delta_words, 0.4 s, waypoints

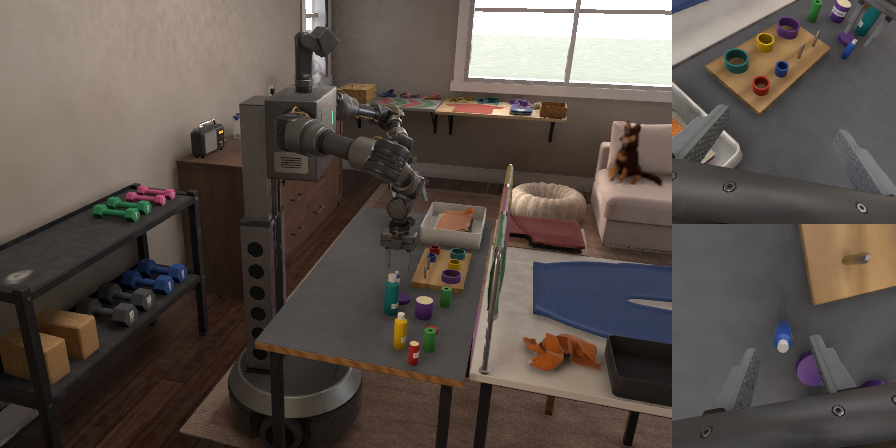R 208 825 1730, 0 100 0, 95 0 -32, 52. L 290 727 2103, 19 63 -75, -97 0 -24, 107. Base. Camera 906, 0 36 93, 100 -1 0

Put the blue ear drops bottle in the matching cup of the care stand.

R right 1 down 39 tipaway 0 close 16 B500500500
